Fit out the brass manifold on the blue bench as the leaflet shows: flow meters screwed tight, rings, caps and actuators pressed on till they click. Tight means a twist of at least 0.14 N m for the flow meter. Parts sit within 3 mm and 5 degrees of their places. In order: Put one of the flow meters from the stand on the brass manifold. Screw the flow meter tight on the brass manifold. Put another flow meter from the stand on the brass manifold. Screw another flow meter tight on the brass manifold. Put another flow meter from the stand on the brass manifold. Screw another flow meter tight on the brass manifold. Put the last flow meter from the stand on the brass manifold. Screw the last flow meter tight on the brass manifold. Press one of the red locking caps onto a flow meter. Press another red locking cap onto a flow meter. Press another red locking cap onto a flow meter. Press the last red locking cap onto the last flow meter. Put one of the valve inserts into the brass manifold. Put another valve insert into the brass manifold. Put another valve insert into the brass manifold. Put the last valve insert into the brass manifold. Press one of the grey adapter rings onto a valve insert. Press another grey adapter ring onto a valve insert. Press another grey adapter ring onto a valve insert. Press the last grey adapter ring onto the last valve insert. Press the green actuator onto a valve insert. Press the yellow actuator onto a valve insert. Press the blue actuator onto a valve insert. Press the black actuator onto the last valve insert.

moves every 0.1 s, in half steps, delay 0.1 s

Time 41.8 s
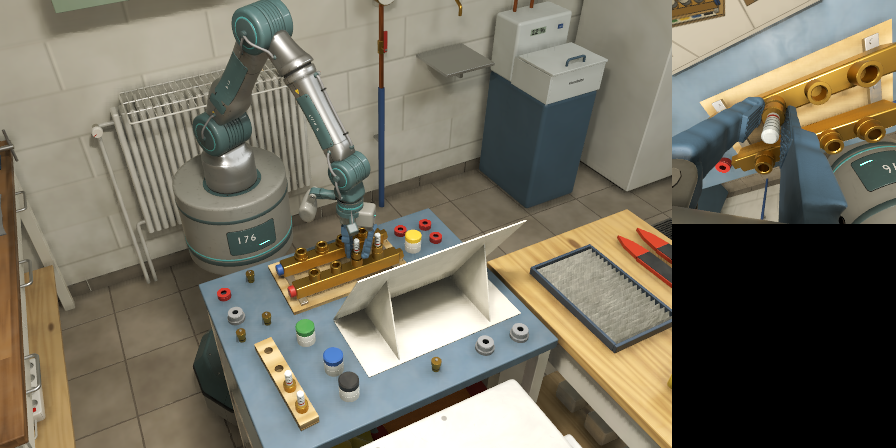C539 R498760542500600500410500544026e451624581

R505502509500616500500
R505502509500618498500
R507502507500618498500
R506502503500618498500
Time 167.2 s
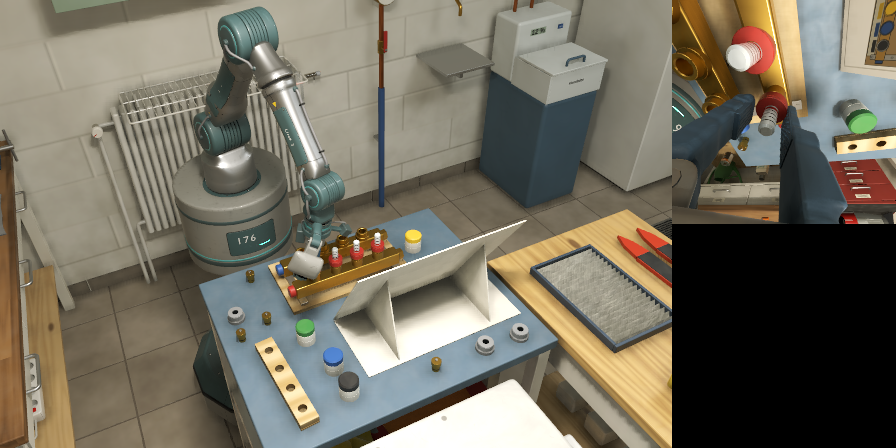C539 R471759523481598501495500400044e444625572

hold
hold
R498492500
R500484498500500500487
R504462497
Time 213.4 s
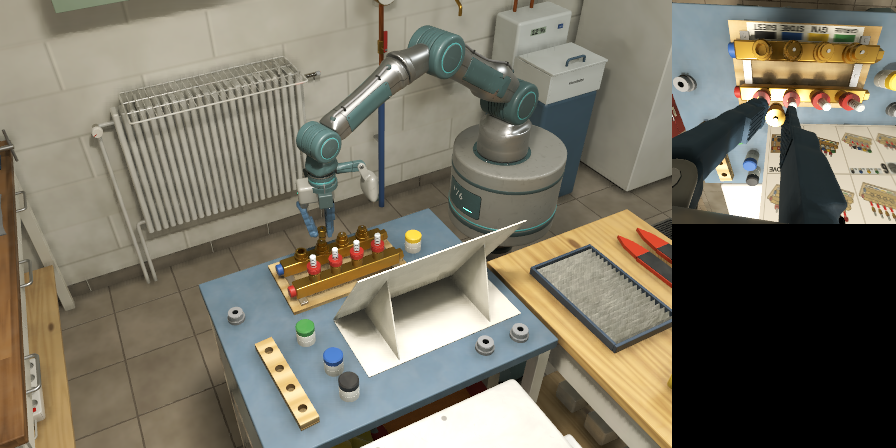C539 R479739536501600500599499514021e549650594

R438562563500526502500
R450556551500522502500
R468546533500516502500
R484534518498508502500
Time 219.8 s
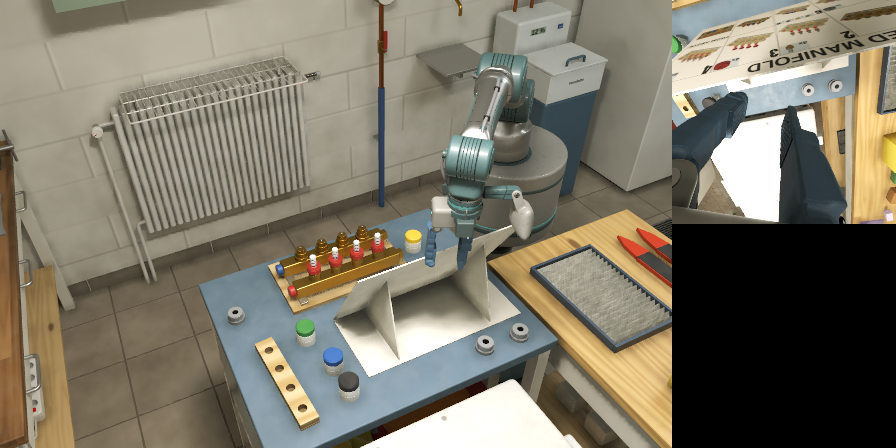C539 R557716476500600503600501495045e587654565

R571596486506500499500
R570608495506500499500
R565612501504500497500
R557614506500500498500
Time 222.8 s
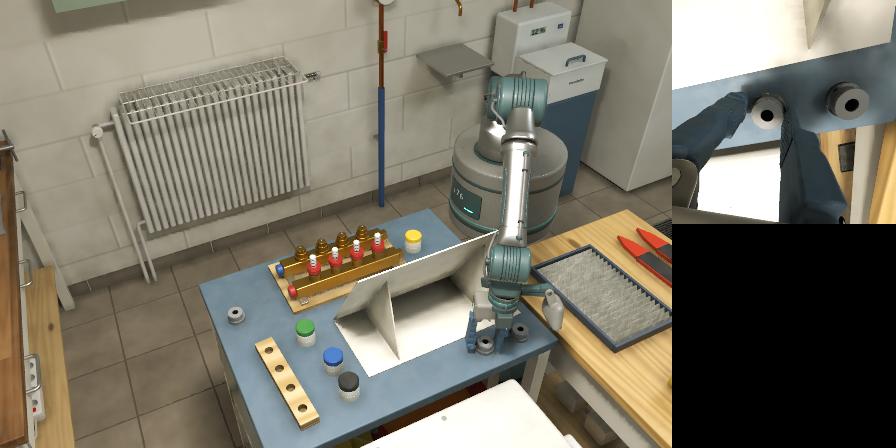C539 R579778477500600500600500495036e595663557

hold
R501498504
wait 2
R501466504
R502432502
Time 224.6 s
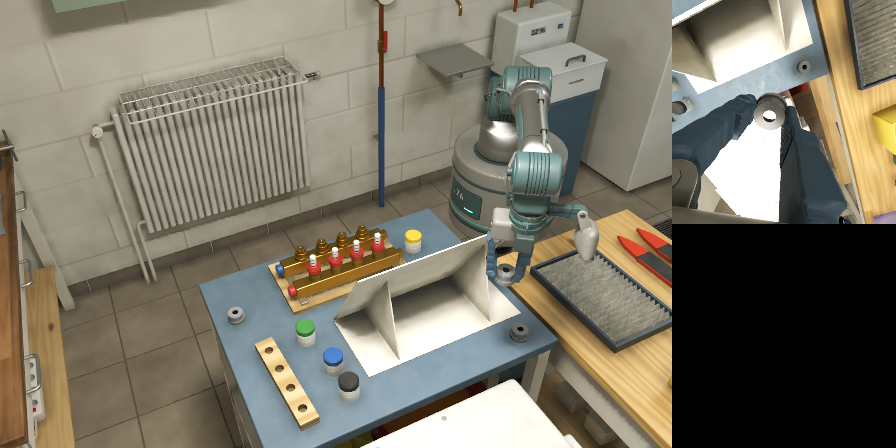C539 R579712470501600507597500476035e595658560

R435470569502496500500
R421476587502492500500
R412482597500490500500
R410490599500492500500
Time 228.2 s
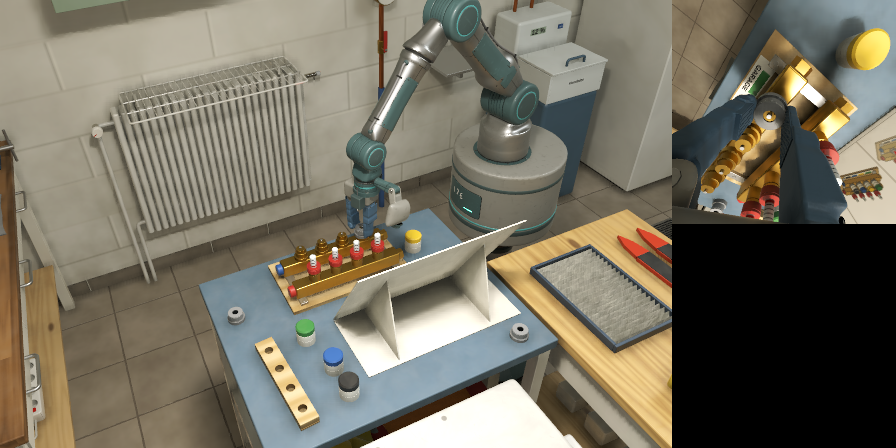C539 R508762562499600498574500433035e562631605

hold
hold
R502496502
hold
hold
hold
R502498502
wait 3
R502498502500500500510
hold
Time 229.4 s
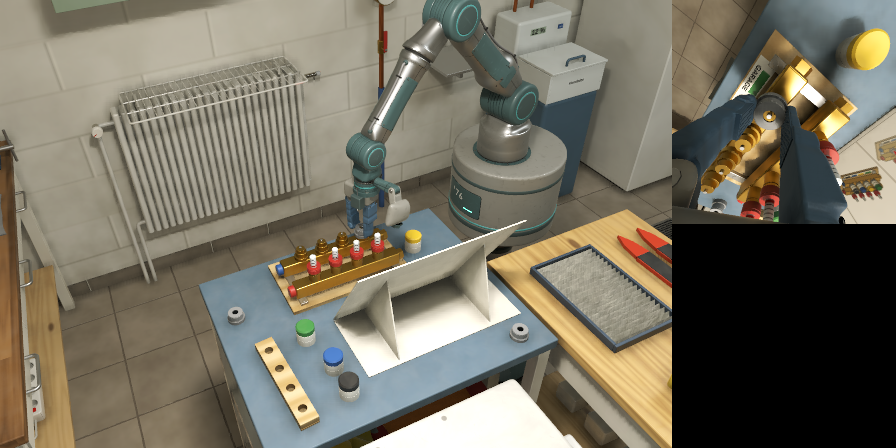C539 R508762562499600498574500433035e562631605

hold
hold
R500498502
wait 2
R502494500
R504486497500502502500
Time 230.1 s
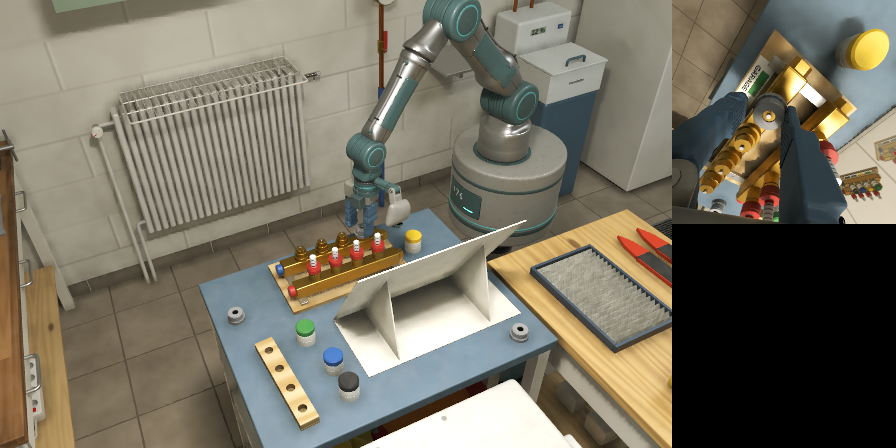C539 R508762562499600498574500433045e562631605

R506464497
R510444499500502500500
R523438489502510498500
R541442476503520495500
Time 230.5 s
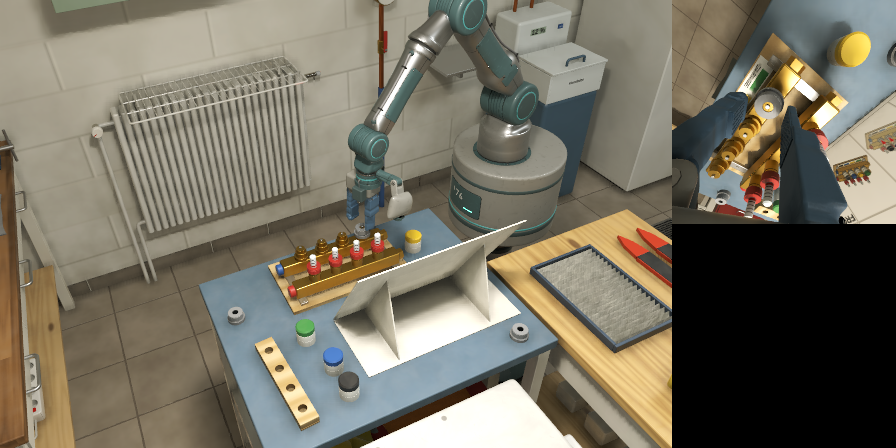C539 R510752560499600499571500430045e567626608

R565442455505532495500
R581436441505542495500
R589436429503548494500
R590438421501552494500
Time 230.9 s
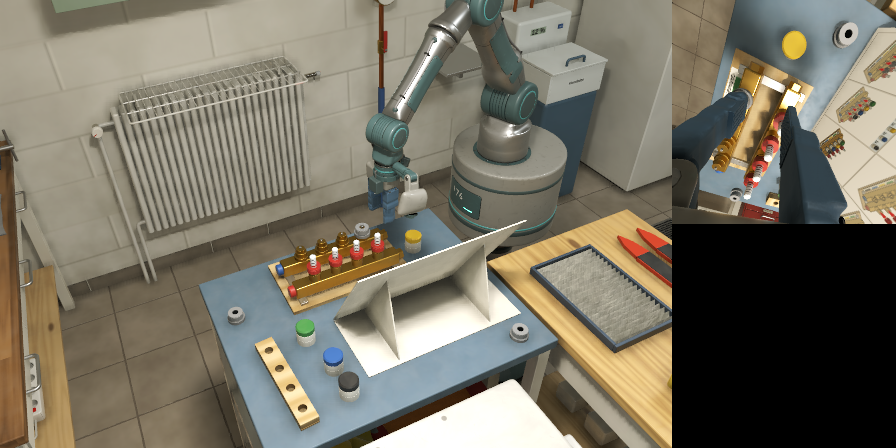C539 R526739548503600502548501412045e577622606

R585436416501554496500
R579436411500556498500
R572434405498560500500
R565432402498564502500
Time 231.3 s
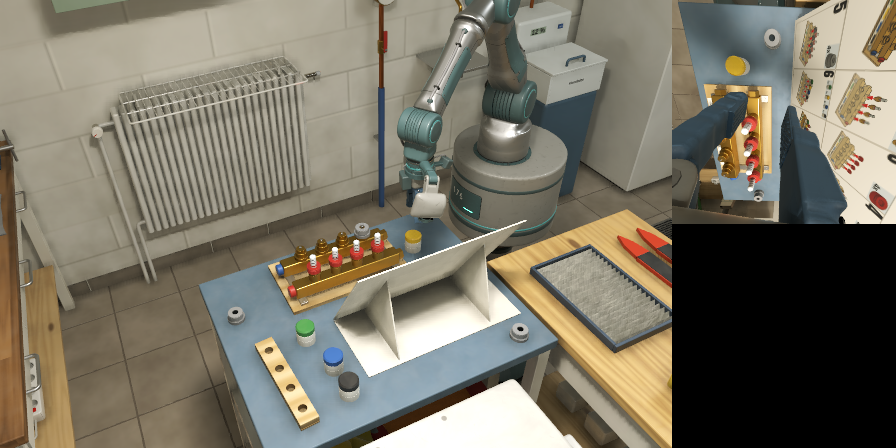C539 R544726529504600501507501400045e586621602

R564430403499570504500
R564432407499576504500
R567438414499576504500
R570448422499570504500
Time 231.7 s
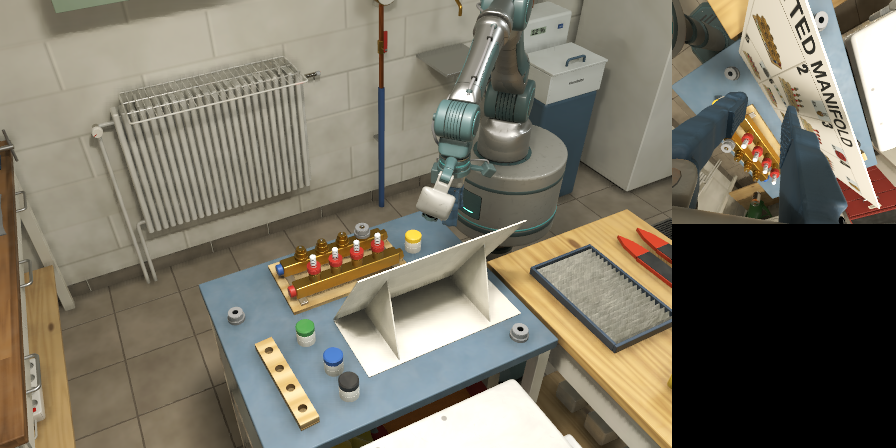C539 R558711509501600500454500411045e592624594

R577472429500556502500
R580498435500542500500
R579526443500526500500
R574546450498514500500
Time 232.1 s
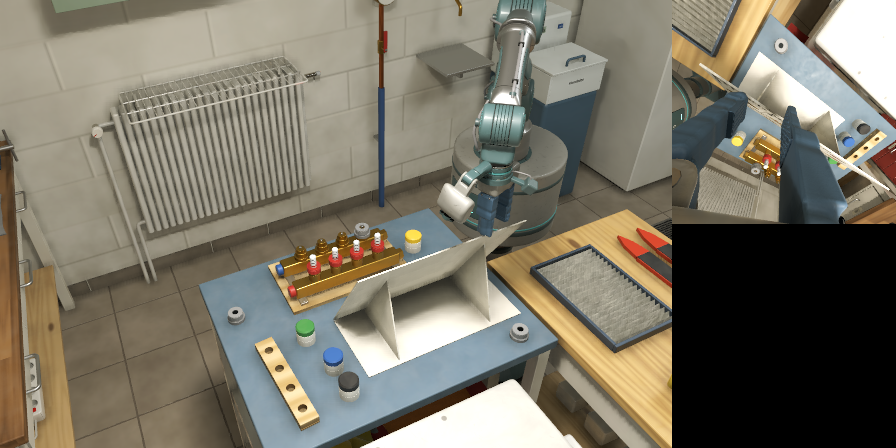C539 R575710494500600501427501431045e598629584

R567570457498506500500
R560592464
R547614473
R536624481
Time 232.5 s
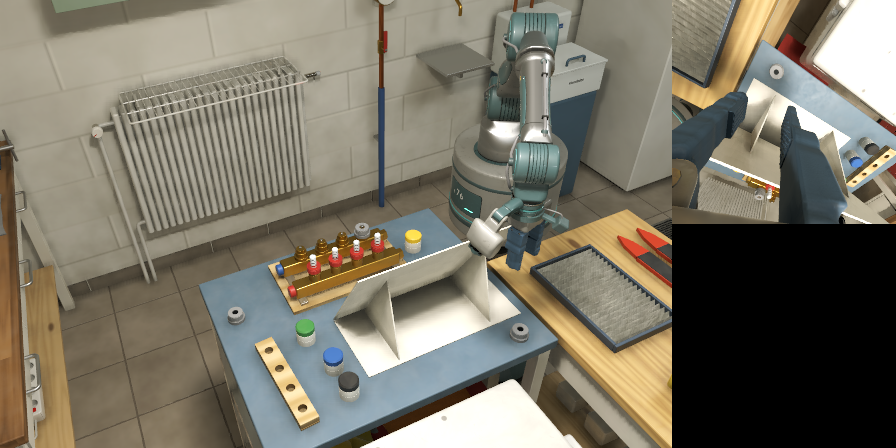C539 R588730485500600501425500434045e602637574

R525628489498498498500
R517626494
R510614499
R504596501
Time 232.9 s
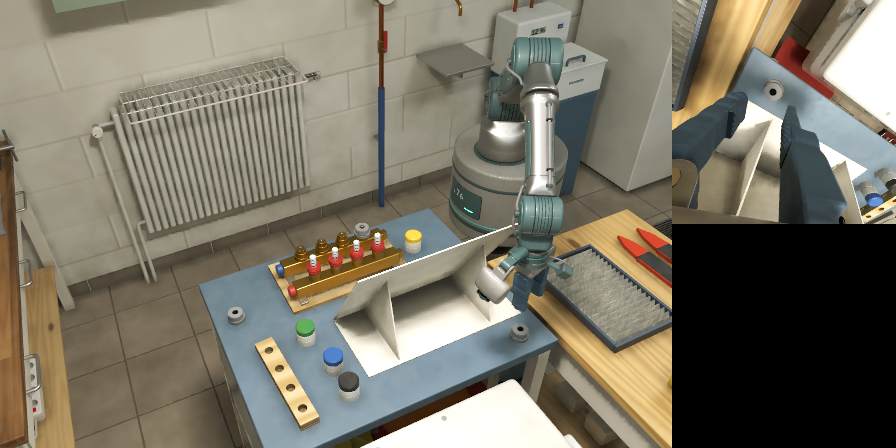C539 R592757483500600501426501433045e603647565

R502572502
R501548504
R501524504
hold
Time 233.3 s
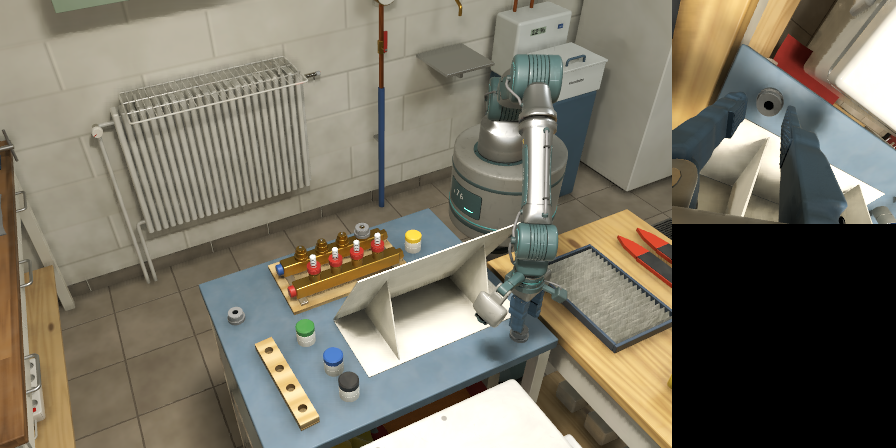C539 R592769483500600500426500433045e602653562

hold
hold
R501516504
R499536506
R499542506
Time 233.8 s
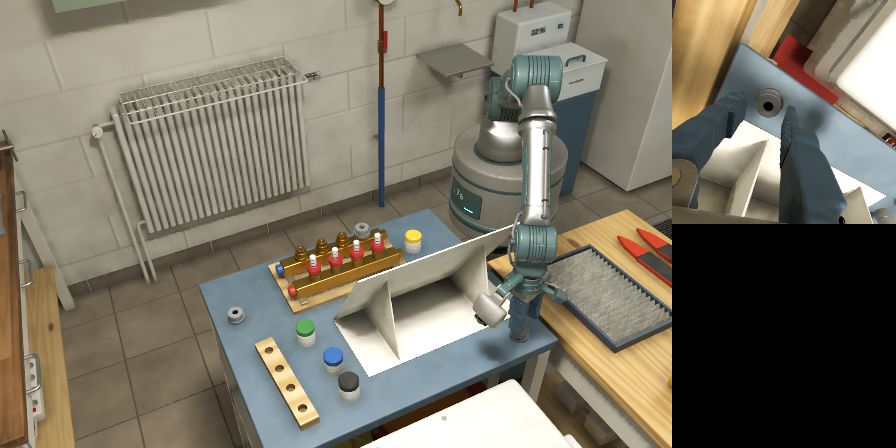C539 R592772483500600500426500433045e602655560

R501532504
R503518506
R505502507
R505496505500498500480
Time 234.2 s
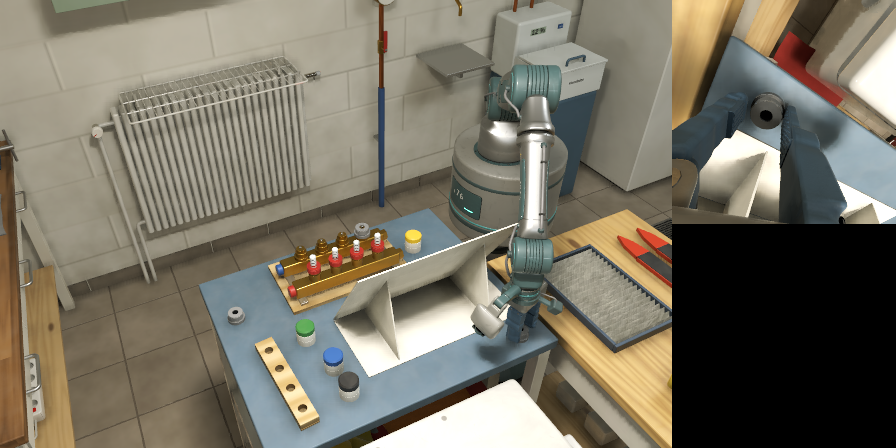C539 R592778483500600500426500433045e602657559

hold
hold
hold
hold
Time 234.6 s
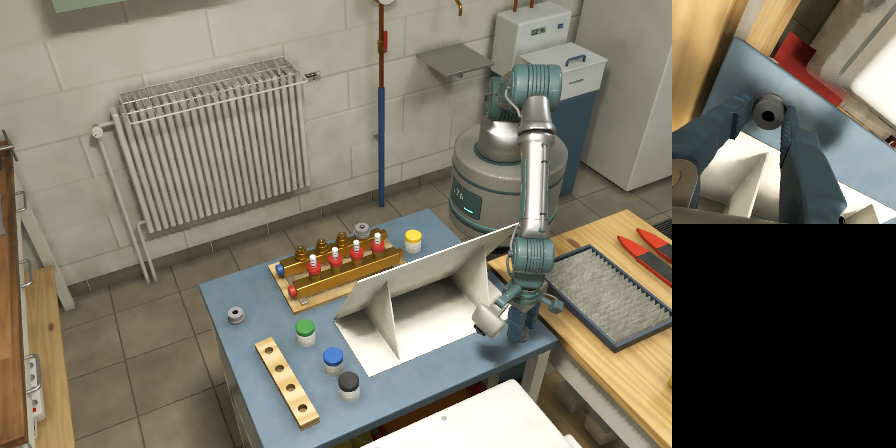C539 R592778484500600500426501432036e602657559

hold
hold
hold
R501466504
R498432502498502500500
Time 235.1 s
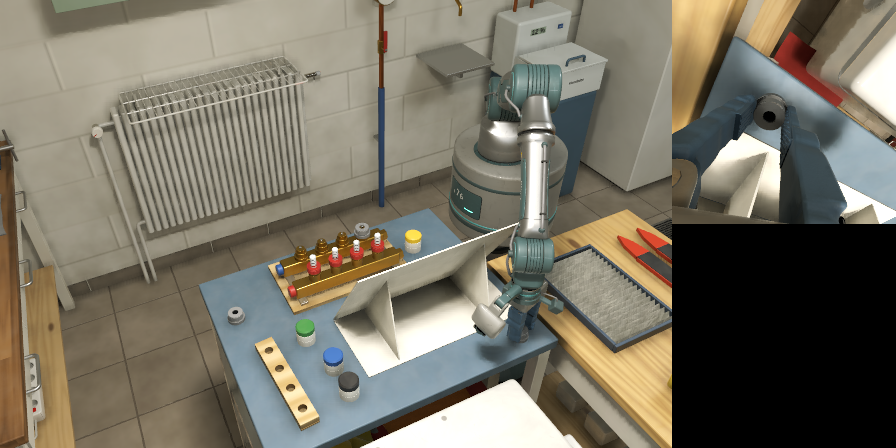C539 R592776484500600500426500432035e602655560

R496402503500504500500
R492390503502506500500
R486378502502508502500
R478372503500512502500
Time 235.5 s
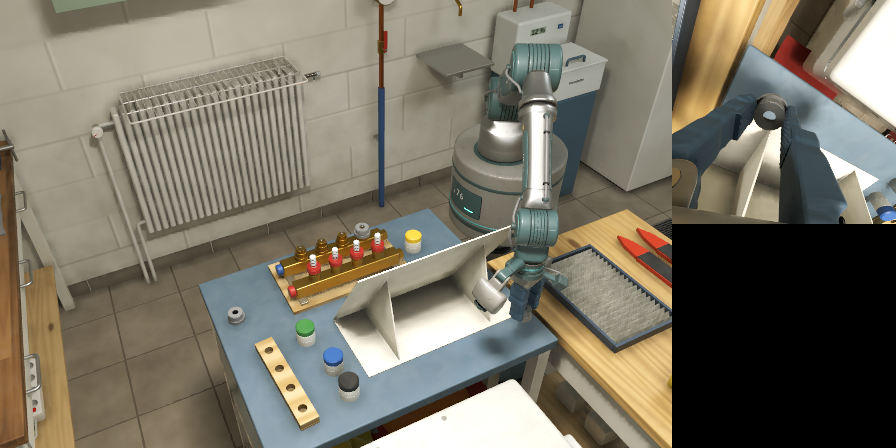C539 R590753484500600500424500436035e602645567

R470370504502518502500
R460372505502522500500
R451380509502526502500
R441386514502530502500
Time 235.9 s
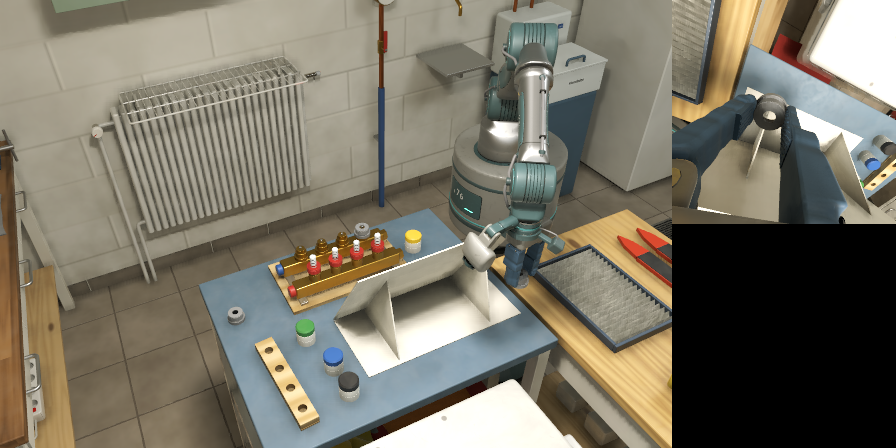C539 R582727484499600501414500448035e600638574

R433400523502532502500
R426418532502532502500
R423440545502530500500
R421460555502526500500
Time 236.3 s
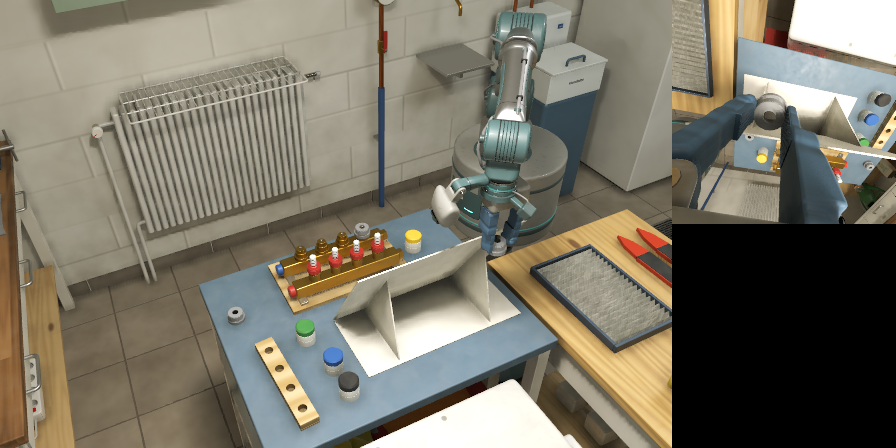C539 R567709490500600502405500470035e594634580

R417482570500522502500
R412500583500520502500
R413516590500516500500
R415530590500514500500
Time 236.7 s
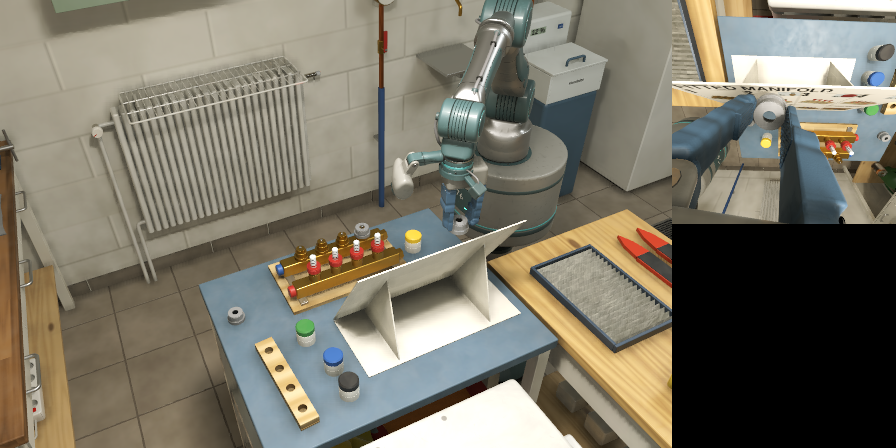C539 R548709506500600502401501485035e587628590

R417544590502514502500
R419550588502516502500
R418554584502518502500
R418556582504520501500
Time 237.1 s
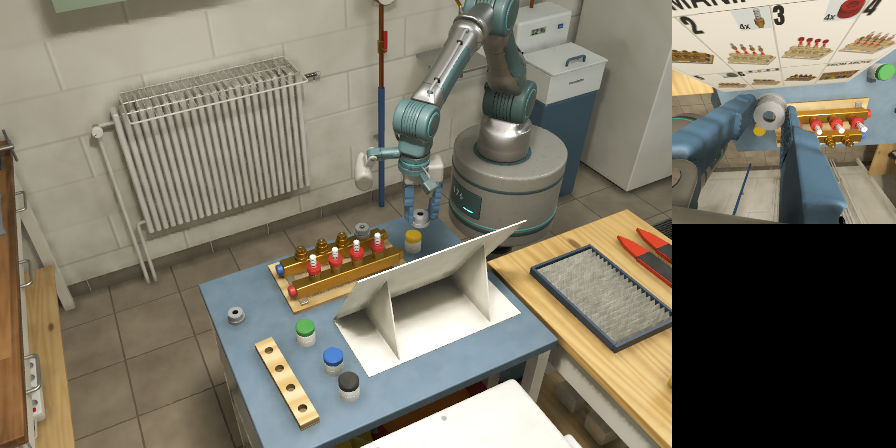C539 R529720524500600503400501497035e580626597

R418560578504524501500
R415560576502530502500
R416558578500534502500
R414554578498538502500
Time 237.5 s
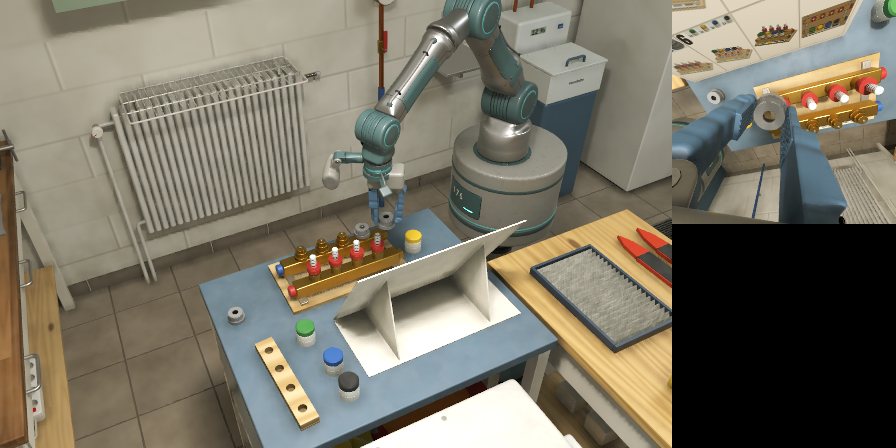C539 R510733541501600504402501518035e569629600

R416552578498540502500
R417550576496540503500
R429548568496534503500
R443546554497528505500
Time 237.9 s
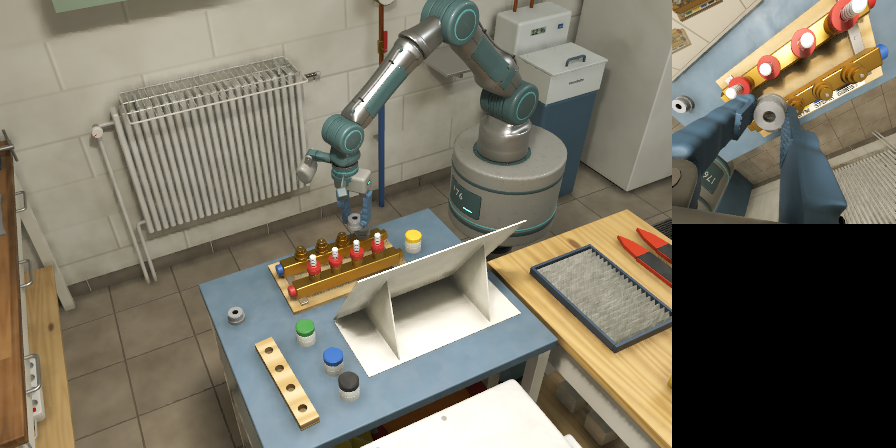C539 R493745556502600501411501546035e558634605

R464542535499518504500
R482532519498510502500
R495518507
R500504502500502502500
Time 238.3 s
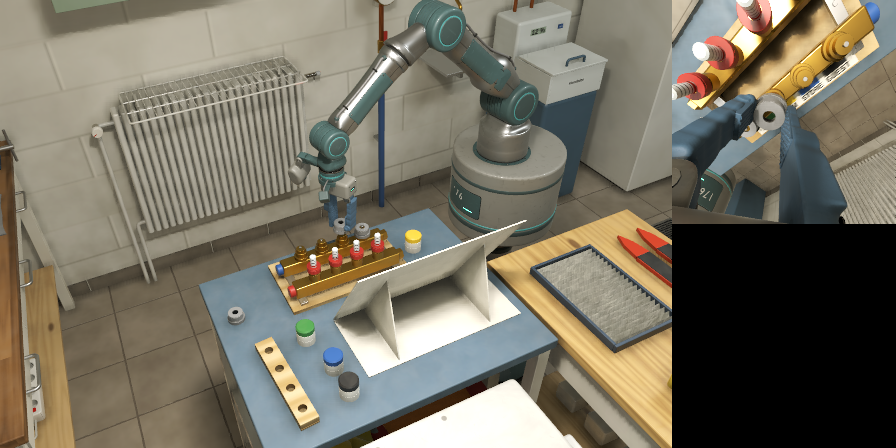C539 R487752561501600500416501554035e553637606

hold
hold
hold
hold
R504512501
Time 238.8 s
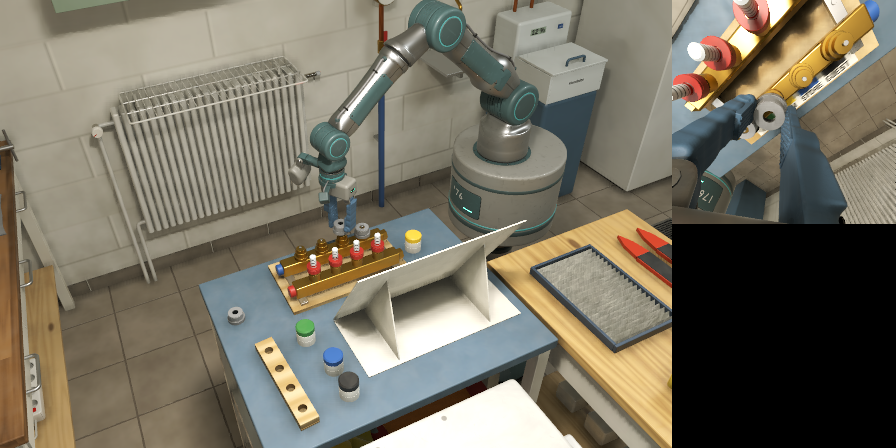C539 R487753561500600500416500554035e553637606

R506528503
R505534503
R502528502
R502520502
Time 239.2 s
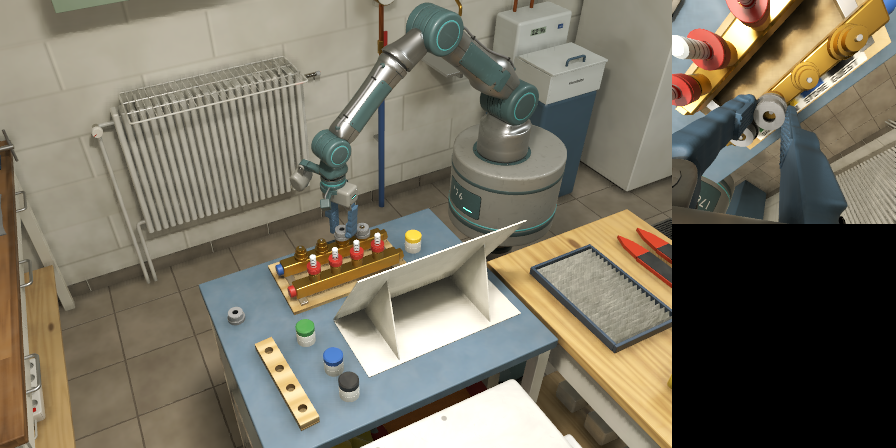C539 R487759561500600500416500554035e552639605

R502518502
R502518502
R502518502
R502516502
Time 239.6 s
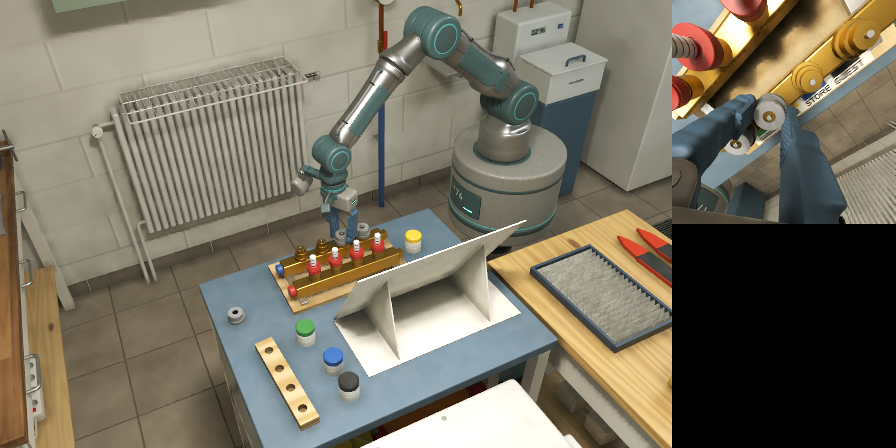C539 R487762561500600500416500554035e550641604

R502514502500500500500
R502504502
R502494502
R502492502
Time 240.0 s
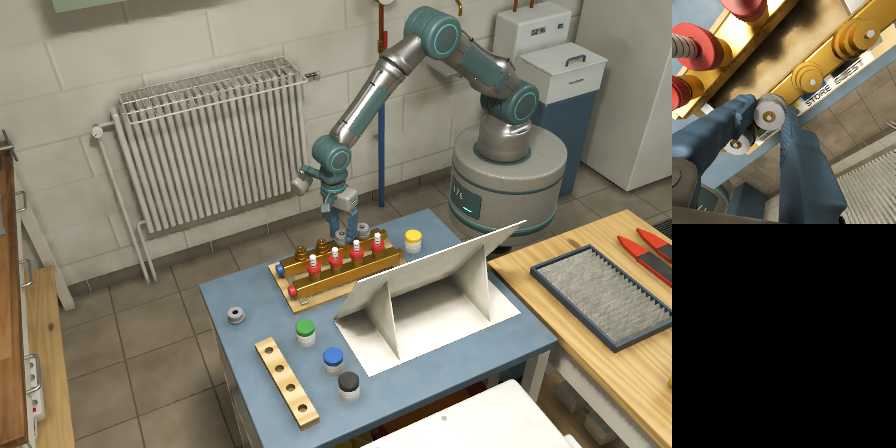C539 R487762561500600500416500554035e551641604

hold
hold
R502496502
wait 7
R502498502500500500510
hold
hold
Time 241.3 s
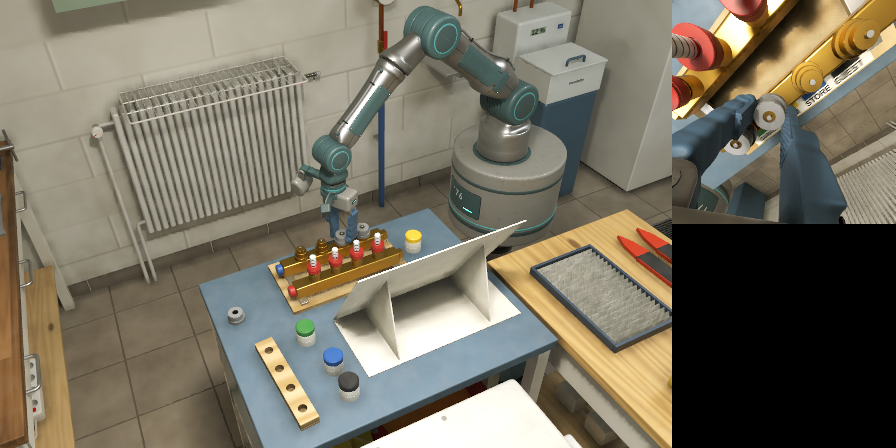C539 R487762561500600500416500554035e551640604

hold
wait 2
R500494502
R499486504
R499462504
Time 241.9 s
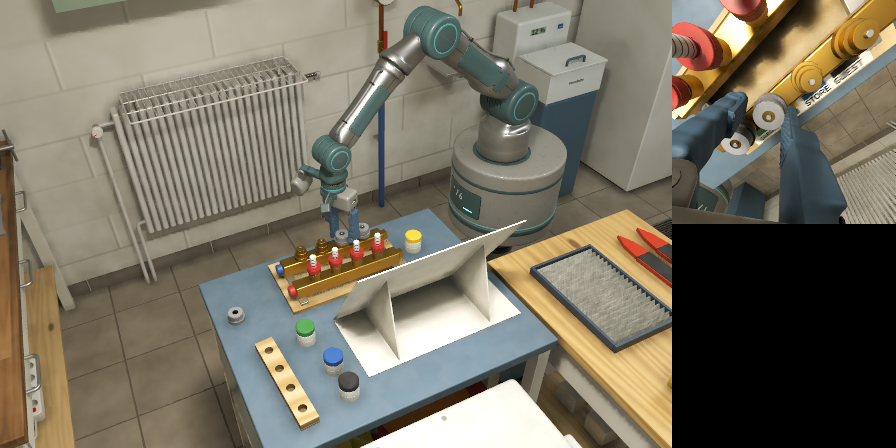C539 R487761561500600500416500554045e551640605

R499442508
R497436523500496500500
R496444545500492500500
R492448574500488500500
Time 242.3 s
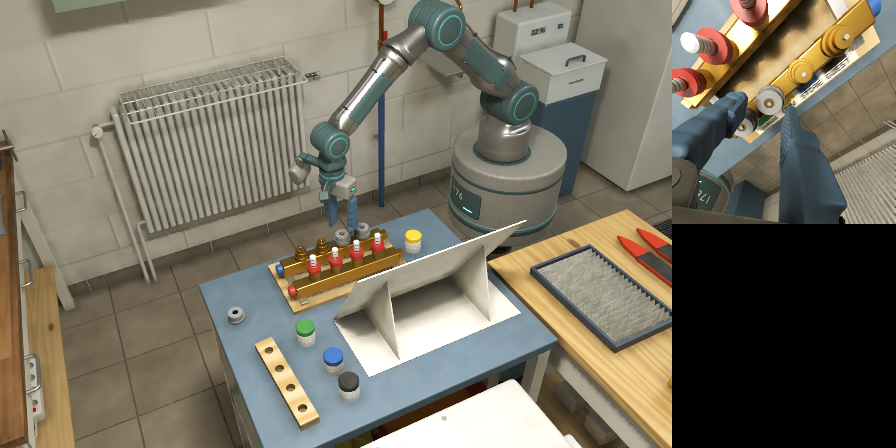C539 R486750565500600500415500552045e555634610

R491450598500486500500
R488452617500484498500
R487458625502482498500
R485466627502480500500
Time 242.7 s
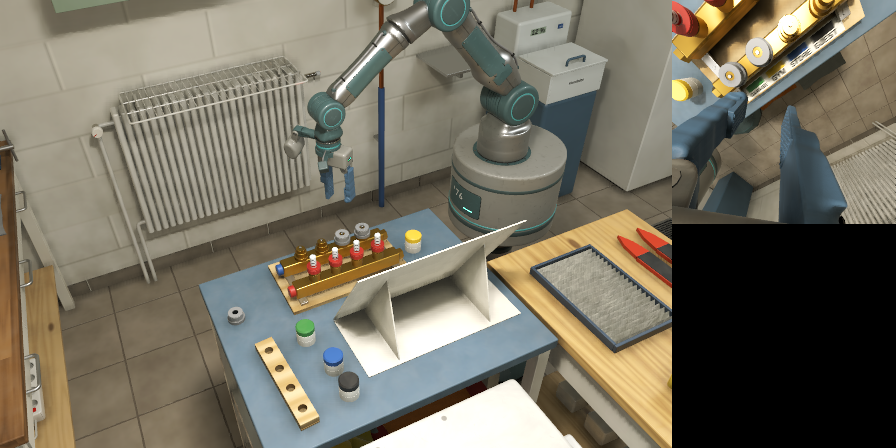C539 R484740586500600499409501542045e558626623

R489474625502478500500
R490478608502482500500
R493480586502488500500
R497486549
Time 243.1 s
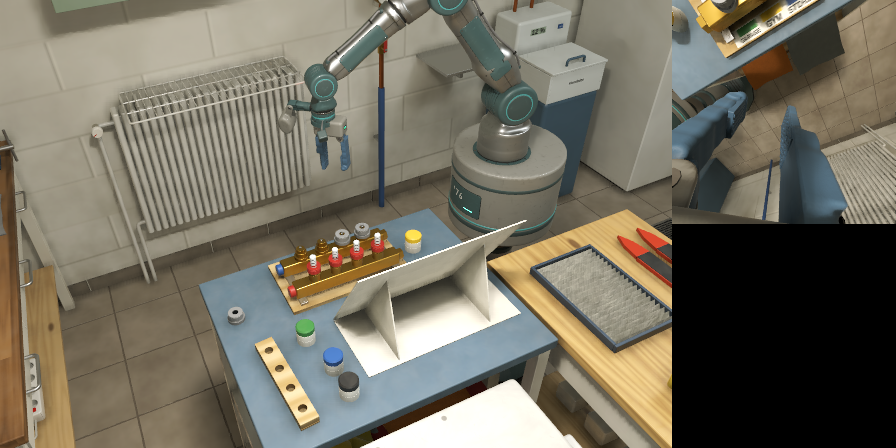C539 R481735611500600499404500529045e560623633

hold
hold
hold
hold
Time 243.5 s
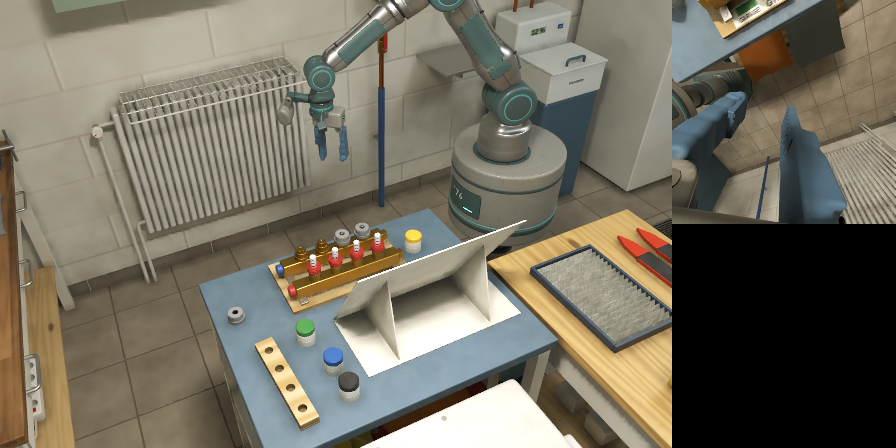C539 R480734615500600500404500528045e560623634

hold
hold
R504498497
hold
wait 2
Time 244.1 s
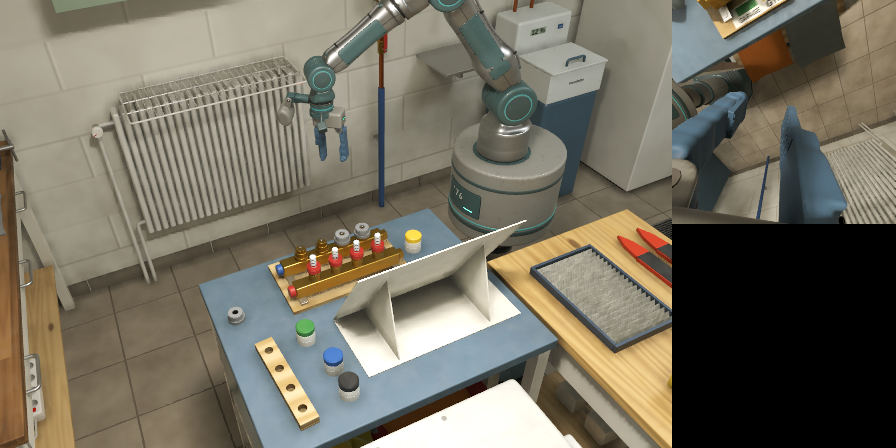C539 R480734615500600500404500528045e560623634

B500499502
B500497506
B500493513
B500489521
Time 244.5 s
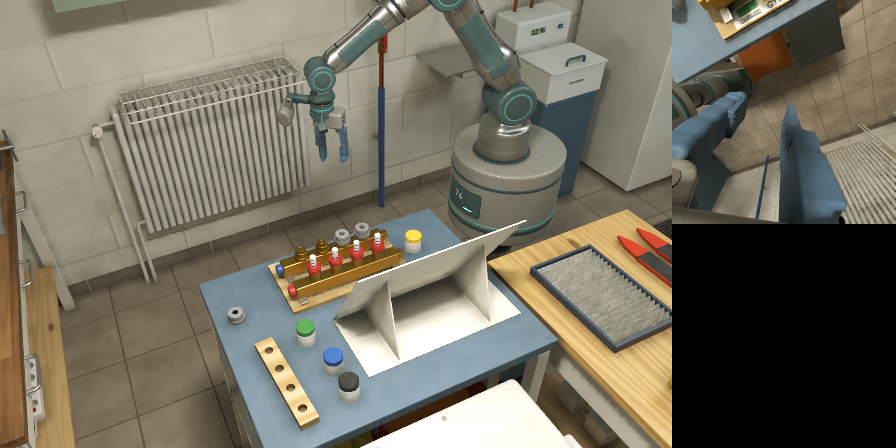C539 R480734613500600500404500526045e560623634

B500485528
B501482535
B501478541
B501475548
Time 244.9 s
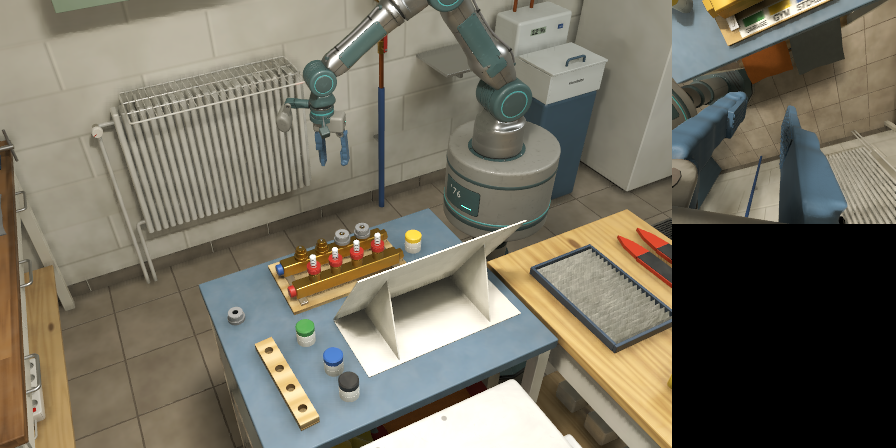C539 R481734606500600500401500516045e558623634

B501472554
B502469559
B502467564
B502464569
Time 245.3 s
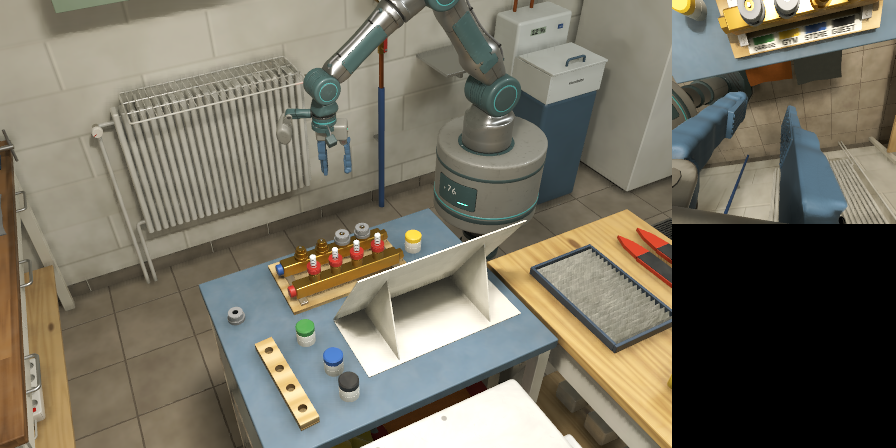C539 R483734593500600500400500499045e554623635

B502462573
B503460576
B503459579
B503457582
